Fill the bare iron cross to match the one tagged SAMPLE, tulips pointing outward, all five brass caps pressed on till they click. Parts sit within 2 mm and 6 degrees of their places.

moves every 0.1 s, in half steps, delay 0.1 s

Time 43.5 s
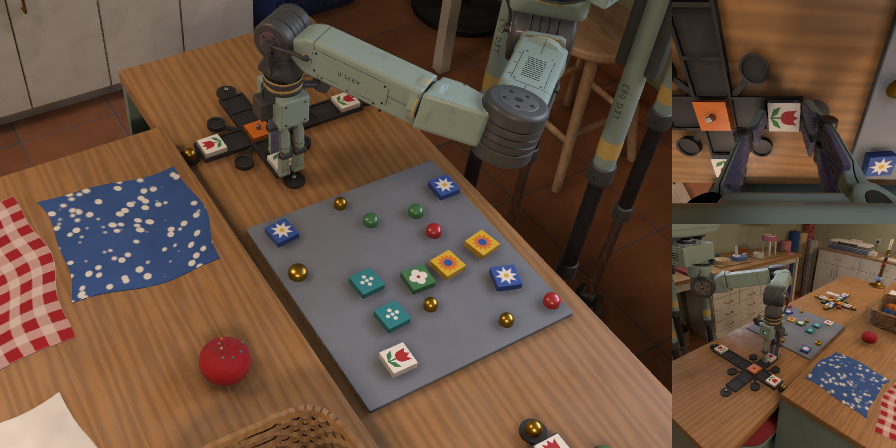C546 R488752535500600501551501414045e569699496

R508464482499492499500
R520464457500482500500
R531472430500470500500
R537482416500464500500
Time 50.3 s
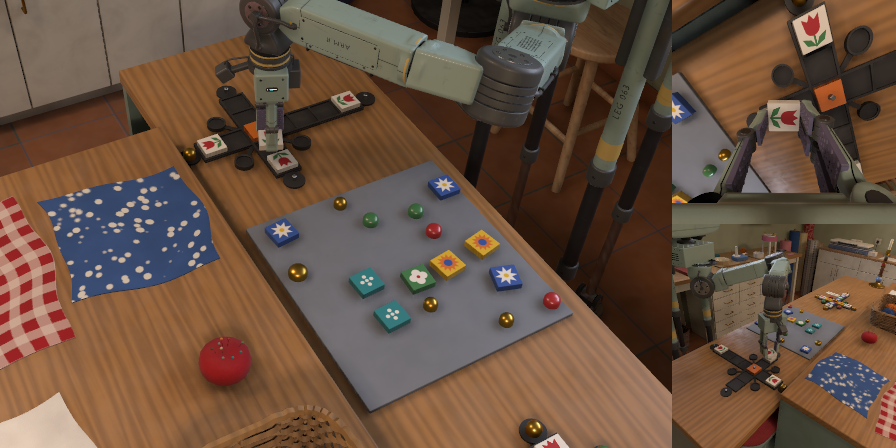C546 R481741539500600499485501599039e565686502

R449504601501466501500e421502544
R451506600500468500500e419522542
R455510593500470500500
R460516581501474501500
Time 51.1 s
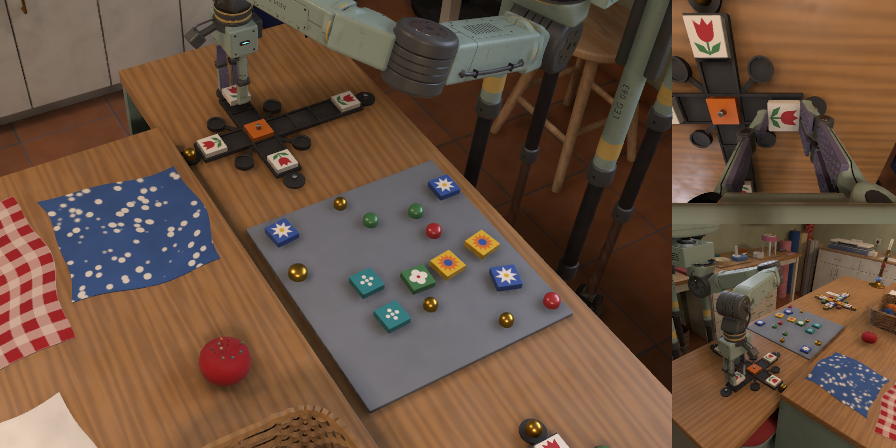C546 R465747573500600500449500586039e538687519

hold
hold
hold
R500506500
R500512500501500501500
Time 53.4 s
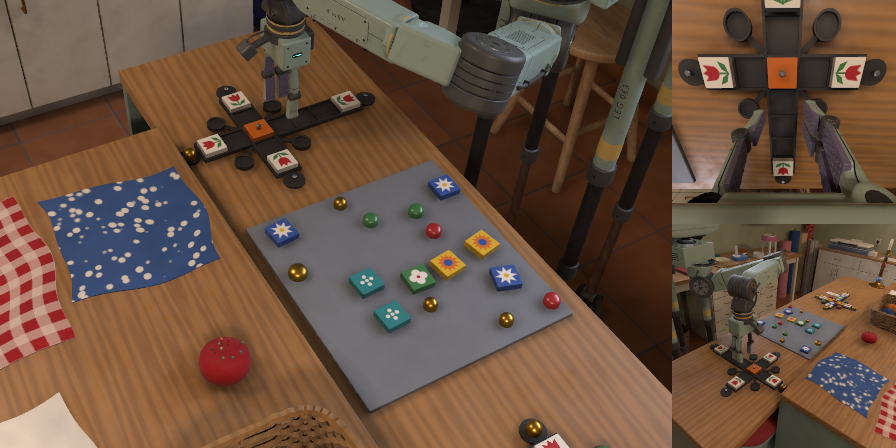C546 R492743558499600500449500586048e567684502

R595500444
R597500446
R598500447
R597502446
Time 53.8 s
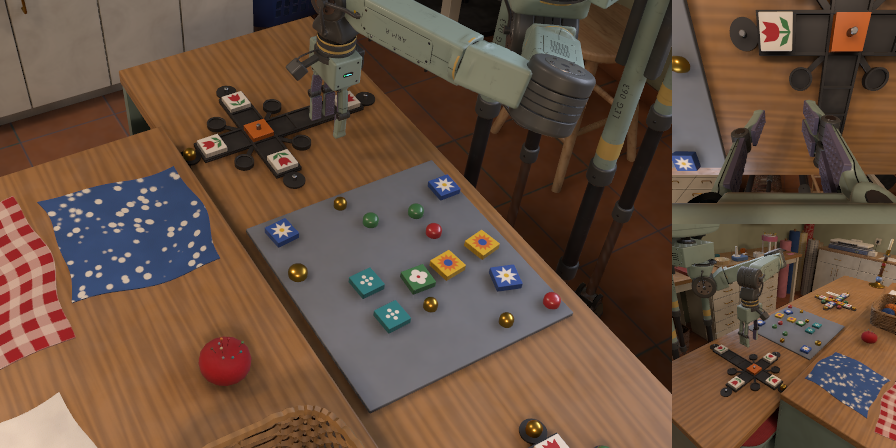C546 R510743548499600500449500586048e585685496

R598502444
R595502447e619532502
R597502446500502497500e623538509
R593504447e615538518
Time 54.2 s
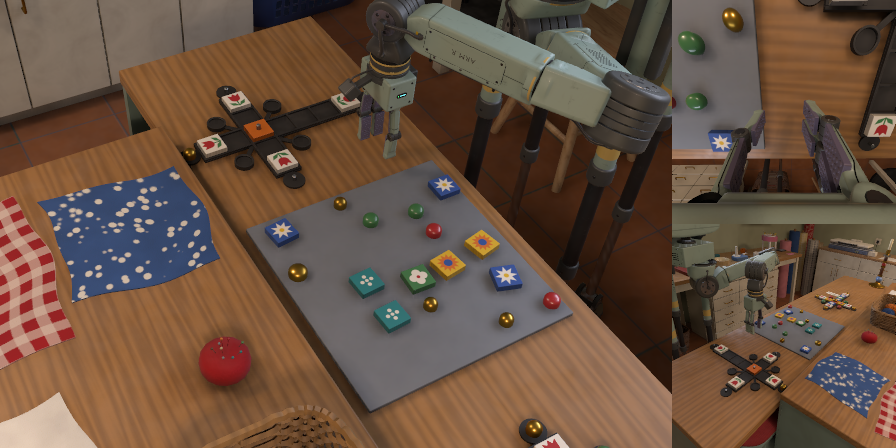C546 R531743536499600500449500586048e612690495

R590504450
R577506456
R562510464e579514533
R541516476e558492530
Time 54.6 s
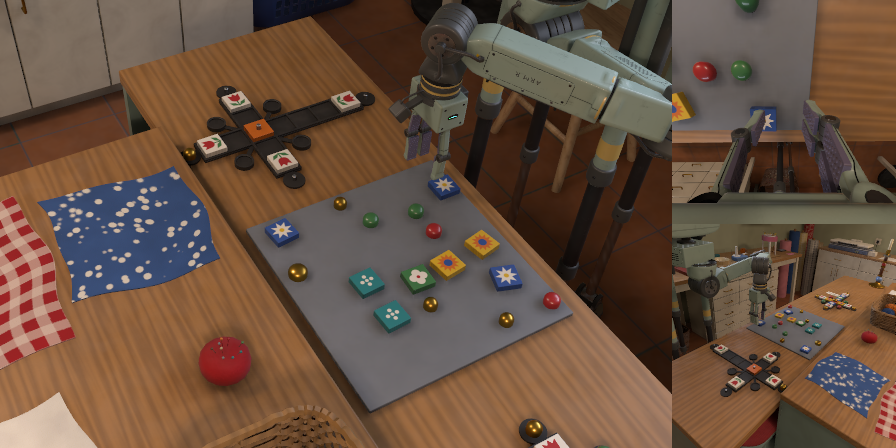C546 R550744526499600500450500587048e635698500

R523518487e533488521
Re514492509
R501502499
hold
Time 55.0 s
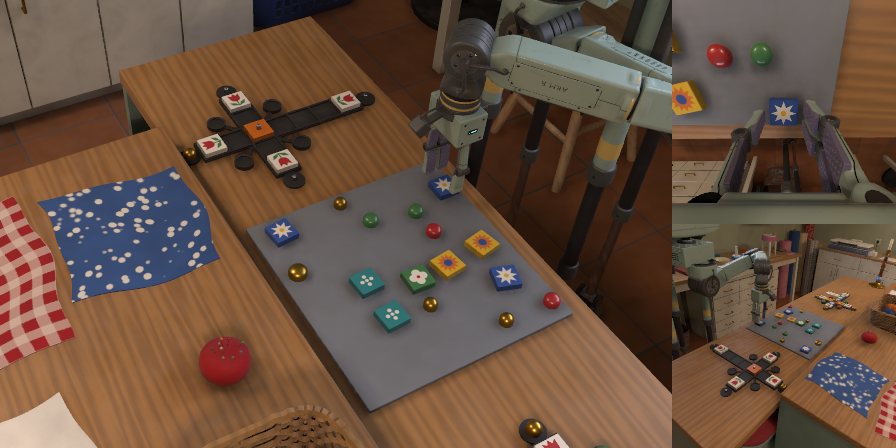C546 R556747522500600500450500587048e644697505

hold
R503510500
R503520500
R501520501
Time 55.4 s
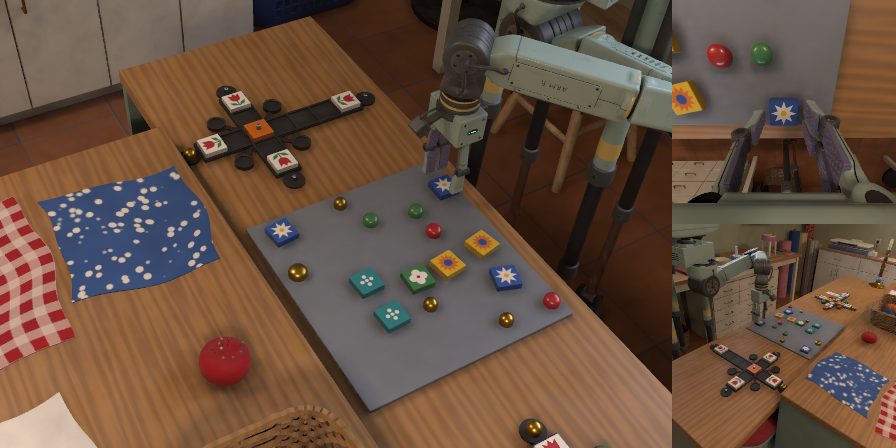C546 R556747522500600500450500587048e644697505

R500516500
R500510500
hold
hold
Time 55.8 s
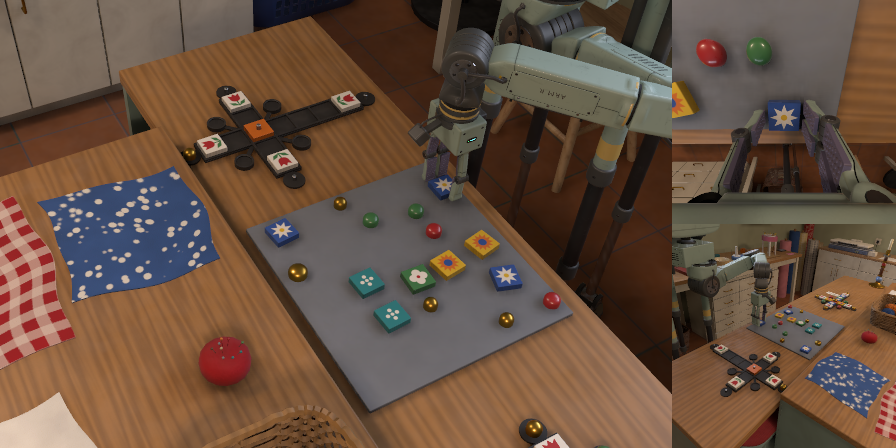C546 R556751522500600500450500587048e644699505

R500500500500502500460
R500500500500502500460
R500500500500500500460
R500500500500500500460
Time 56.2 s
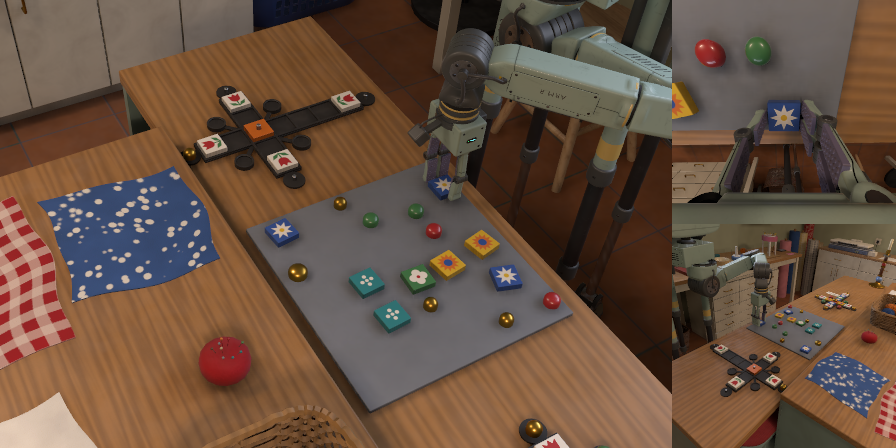C546 R556751522500600500451500587040e644699505

R500500500500500500490
R500500500500500500490
R500500500500500500490
hold
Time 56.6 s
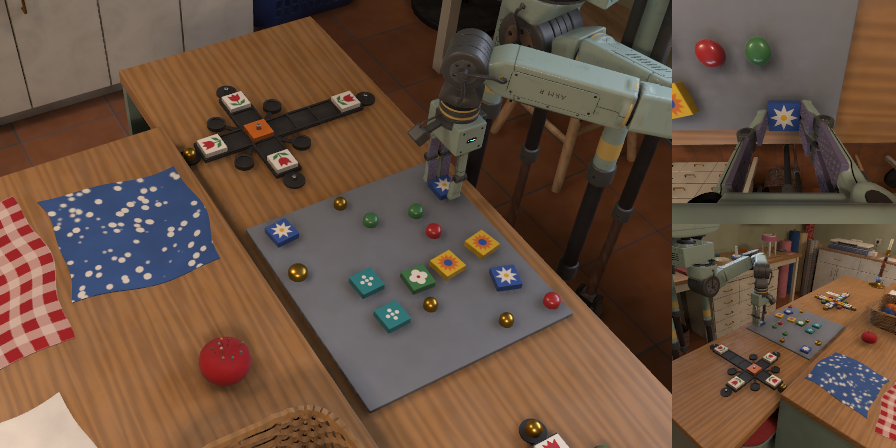C546 R556751523500600500451500587039e644699505

hold
hold
R493480501
R480462505
R448458515
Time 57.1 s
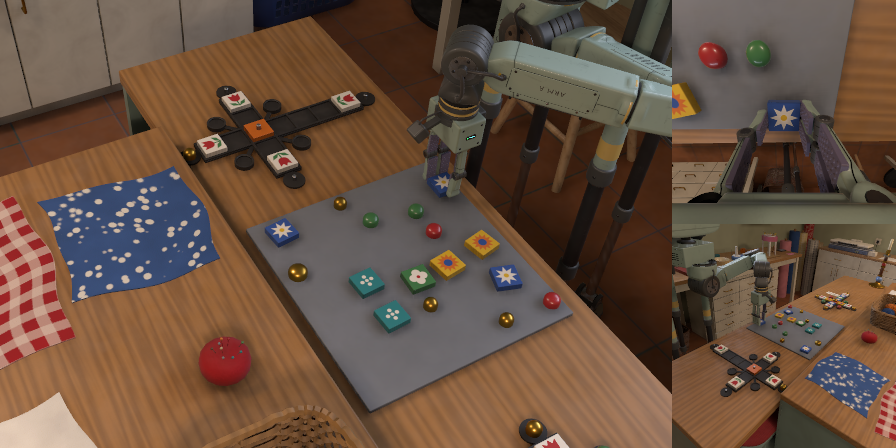C546 R555748523500600500451500587039e644698505

R417468525
R400478530500498500500
R394486530
R394492530
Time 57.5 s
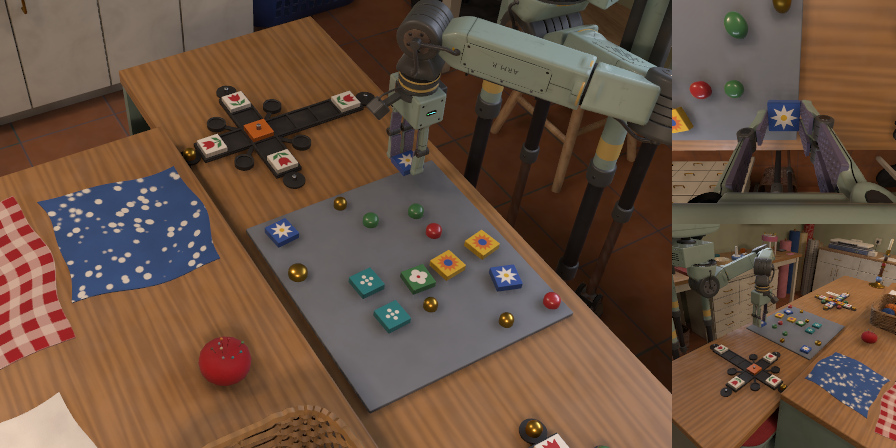C546 R537742528501600500450501587039e625689499

R394498530
R393498531
R390500531e382494503
R390500531500498503500e384504507
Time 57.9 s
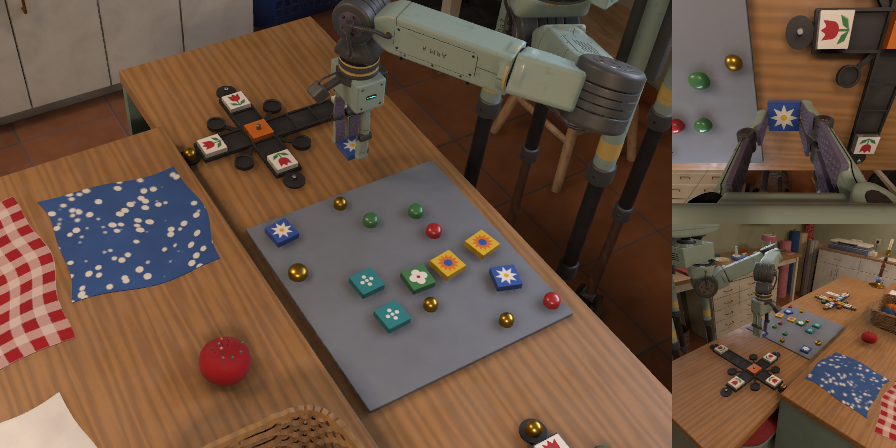C546 R514741535501600500450500586039e599683496

R393502531e387528507
R393502531e386530516
R391506530e393520526
R393508529
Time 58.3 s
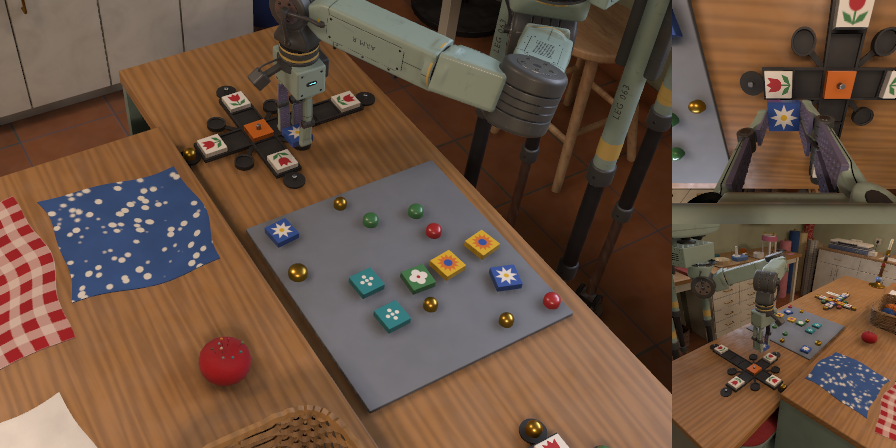C546 R491741541501600500449500586039e573687499

R400512527
R417518522
R433522519
R457526510
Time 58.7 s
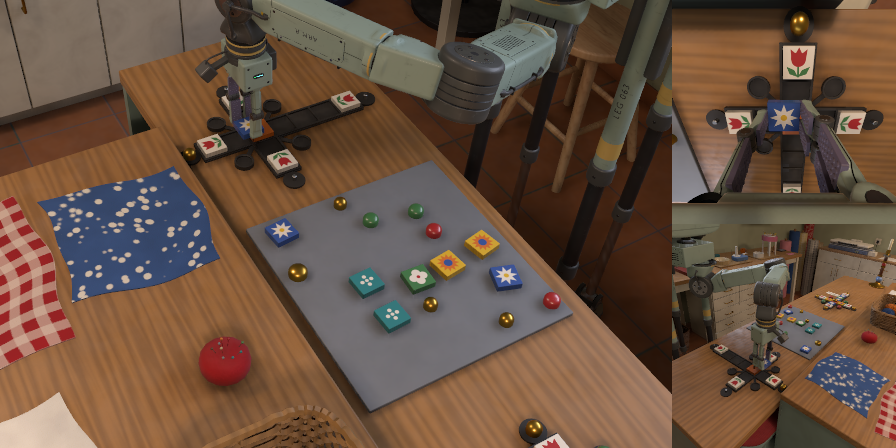C546 R471744547501600500449500586039e553689507

R479526503
R493518501
hold
hold
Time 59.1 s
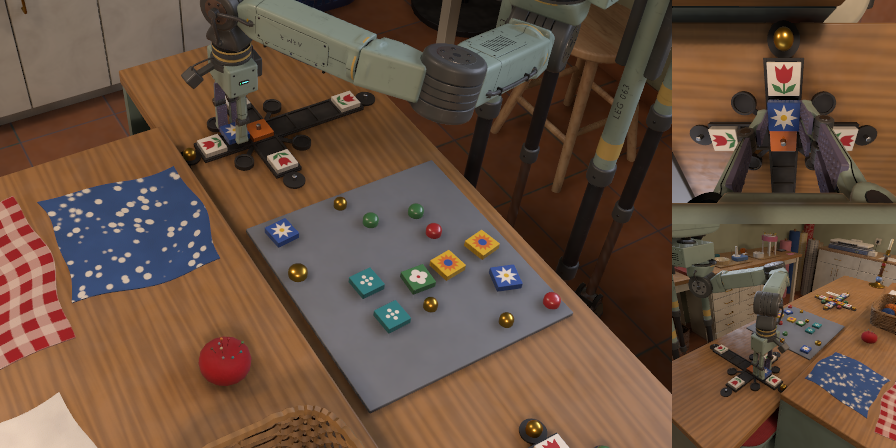C546 R466748548500600500449500586039e548691509

R501500499500498500500
hold
hold
R500506500
R500512500
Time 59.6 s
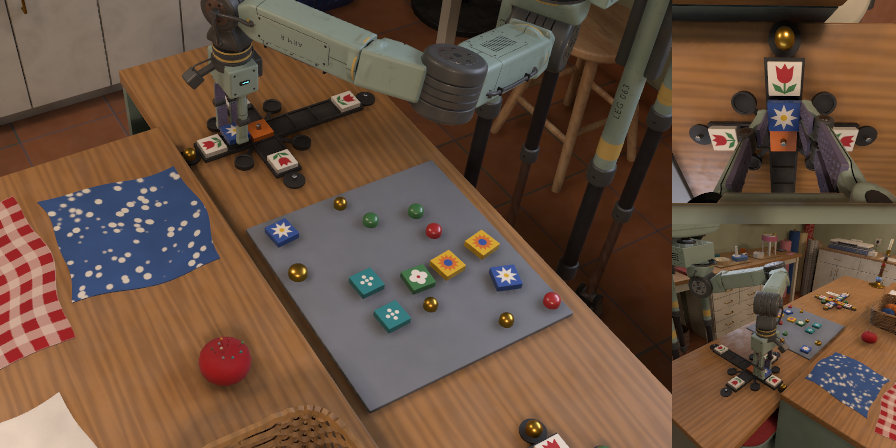C546 R467748548500600500448500586039e548691509

R500514500
R501512499
R503510500
R500506500500500500510
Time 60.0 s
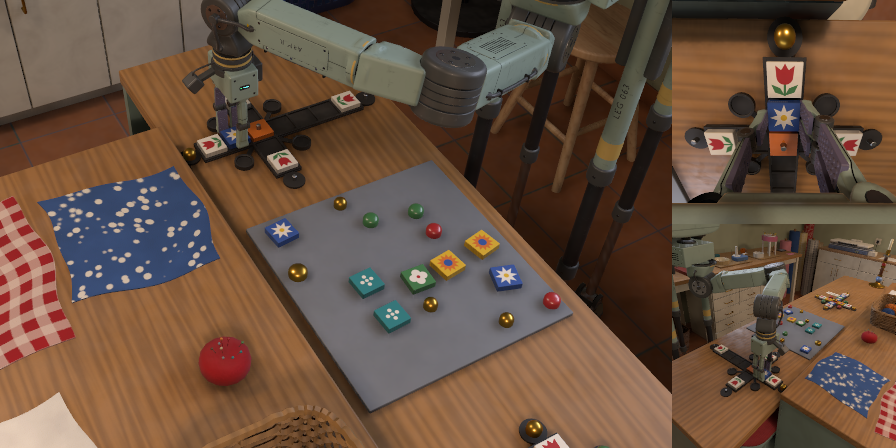C546 R467751548500600500448500586039e548692509

R500502500500500500509
hold
hold
hold
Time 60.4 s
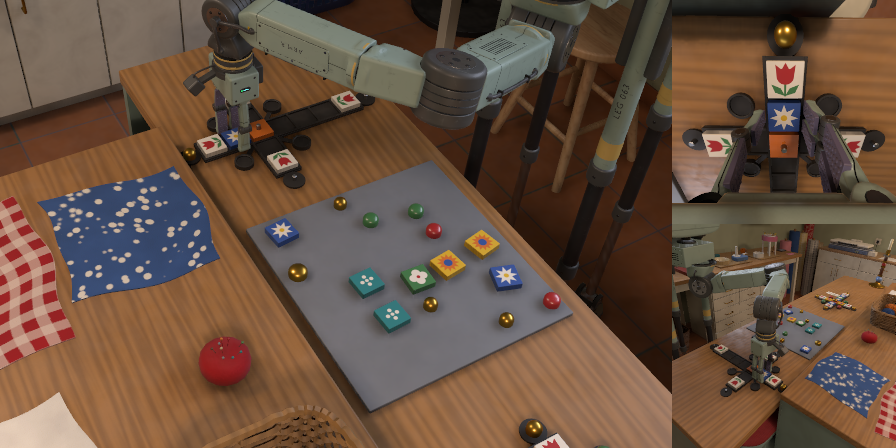C546 R467752548500600500448500586048e548693508

hold
R504480496
R516462488
R545460469500504500500
R574472450500506500500
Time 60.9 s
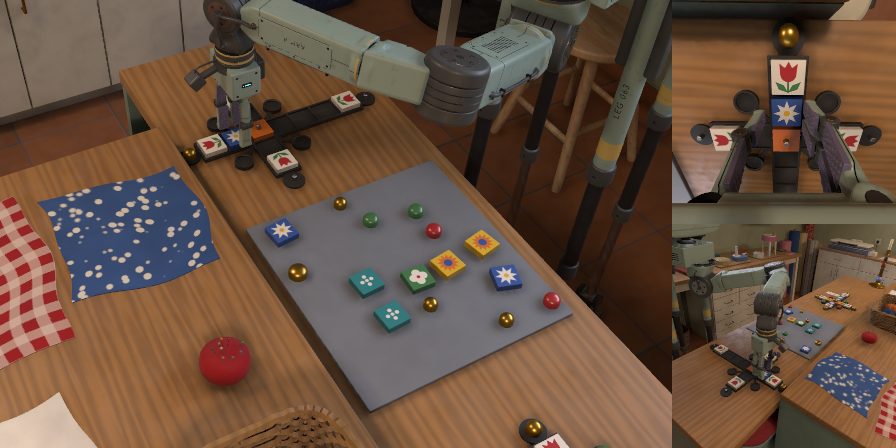C546 R468748547500600500448500586048e550691508

R589482440500508500500
R590490438500508500500
R592494437500508497500e599508463
R593498436500508497500
